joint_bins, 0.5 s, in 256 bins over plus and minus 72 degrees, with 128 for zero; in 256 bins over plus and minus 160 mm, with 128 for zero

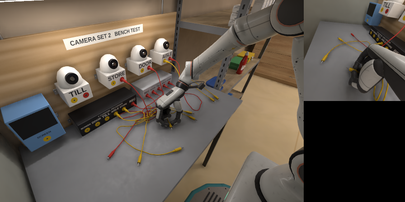R joints 20 30 108 26 76 -120, 515 2 803, -33 21 -92, 54 84 0, 0, tips 25 52 154, 26 77 156, 9 63 91, -14 59 81, -31 59 73. Torso joints 438. Base. Camera 240 401 1344, 55 -55 -63, -71 -71 0

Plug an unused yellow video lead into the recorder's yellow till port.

119 103 151 152 96 153 1 127 124 131 127 131 132 128 130 126 128 130 126 127 129 126 128 128 128 128
